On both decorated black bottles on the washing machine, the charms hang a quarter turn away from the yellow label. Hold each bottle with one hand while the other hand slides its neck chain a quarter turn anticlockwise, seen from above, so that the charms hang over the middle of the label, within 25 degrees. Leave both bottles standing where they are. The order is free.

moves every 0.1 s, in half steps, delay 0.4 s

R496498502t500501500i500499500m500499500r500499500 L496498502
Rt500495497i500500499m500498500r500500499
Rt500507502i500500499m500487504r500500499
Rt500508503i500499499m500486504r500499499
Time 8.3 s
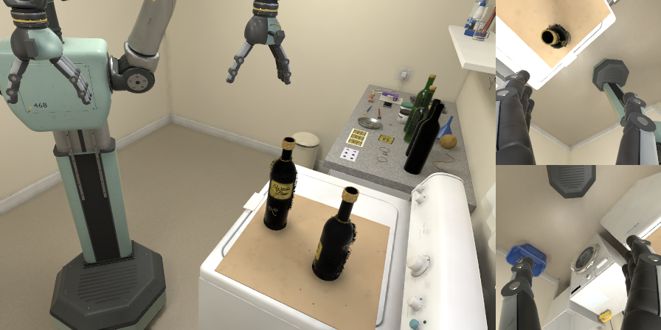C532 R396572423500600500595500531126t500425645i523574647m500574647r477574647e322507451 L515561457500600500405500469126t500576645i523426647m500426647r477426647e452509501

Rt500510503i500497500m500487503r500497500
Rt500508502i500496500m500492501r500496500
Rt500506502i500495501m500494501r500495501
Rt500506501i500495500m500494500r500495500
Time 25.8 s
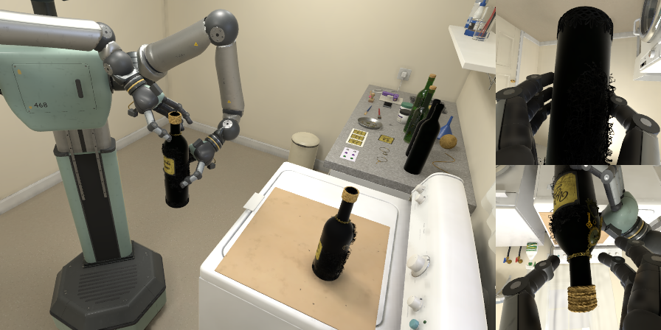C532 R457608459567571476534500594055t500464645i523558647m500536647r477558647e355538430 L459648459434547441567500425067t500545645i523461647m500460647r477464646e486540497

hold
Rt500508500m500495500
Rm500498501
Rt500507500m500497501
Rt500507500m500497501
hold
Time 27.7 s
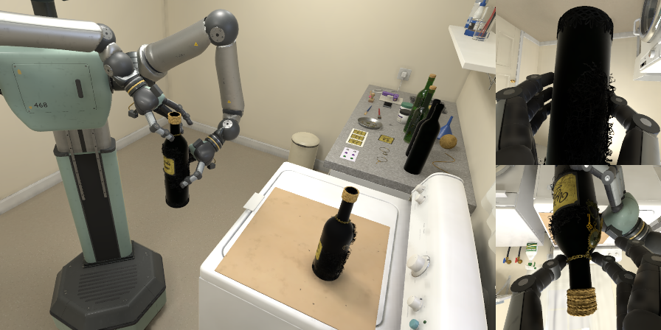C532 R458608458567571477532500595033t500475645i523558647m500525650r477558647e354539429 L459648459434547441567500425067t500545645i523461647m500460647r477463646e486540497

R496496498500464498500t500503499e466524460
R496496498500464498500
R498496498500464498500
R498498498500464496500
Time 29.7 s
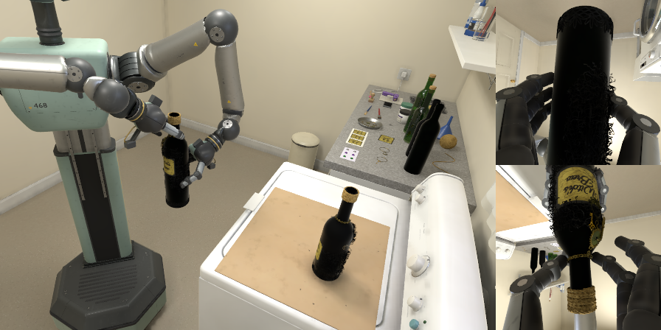C532 R459608456543566562418500557033t500476644i523558647m500526649r477558647e347555413 L459648459434548442567501425067t500545645i523461647m500460647r477464647e486541497

R498498502500478498500
R496498502500488498500
R496498502500496500500
hold
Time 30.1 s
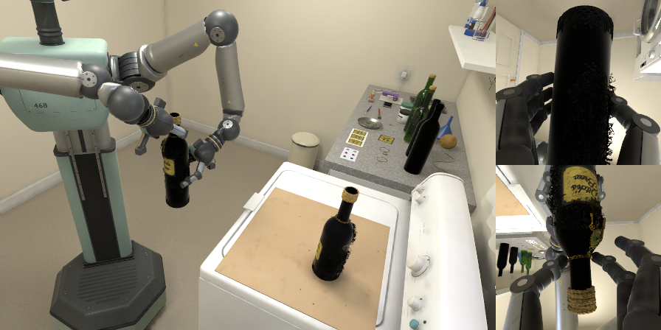C532 R459608456526565572406500534033t500476644i523558647m500526649r477558647e357555421 L459648459434547441567501425067t500545645i523461647m500461647r477464647e486541497

R496498502
Rt500496500m500503500
L498496504
Rt500496501m500504501
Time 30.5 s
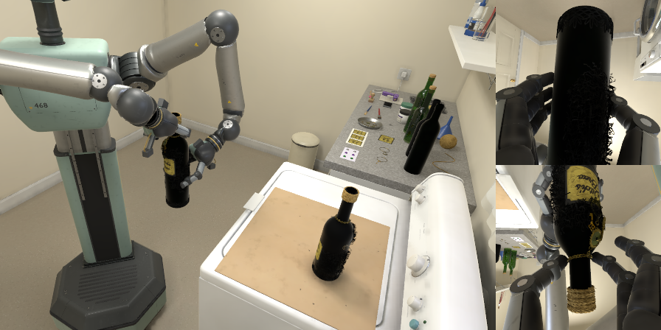C532 R459608456520564574403500526033t500476644i523558647m500526649r477558647e359556423 L459648459434547441567501425067t500545645i523461647m500461647r477464647e486541497

Rt500496500m500503500
Rt500496500m500503500
Rt500496500
Rt500496500
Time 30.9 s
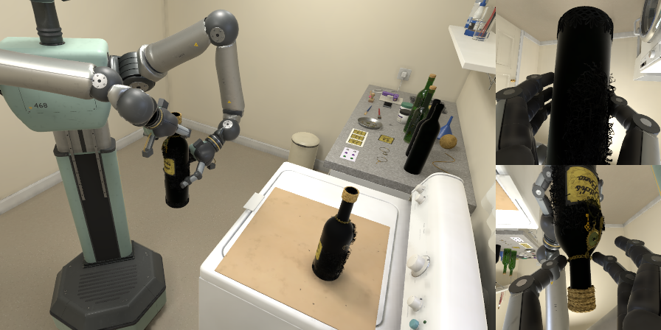C532 R459608456520564574404500526037t500474644i523558647m500528649r477558647e360556423 L459648459434547441567501425067t500545645i523461647m500460647r477464647e486541497

Rt500496500m500501499
Rt500496500m500501499
hold
Rm500501499
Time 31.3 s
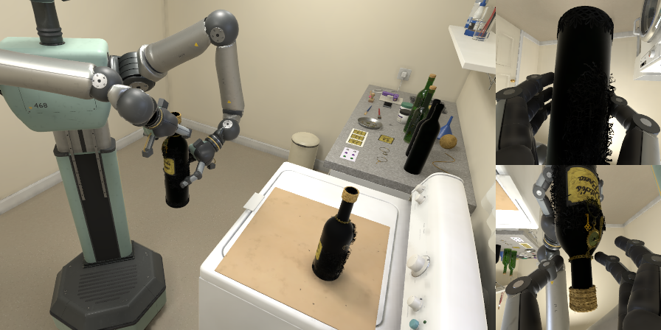C532 R459608456520564574404500526045t500469645i523558647m500532650r477558647e360556423 L459648459434547441567500425067t500545645i523461647m500460647r477464647e486541497

Rt500498500m500501499
hold
R494496499m500503499 Lt500477497i500514498r500510499
R493486489m500503499 Lt500479497i500513498m500514498r500509499
R489474475 Lt500480497r500508499
R484462458 Lt500481498i500512498m500513498
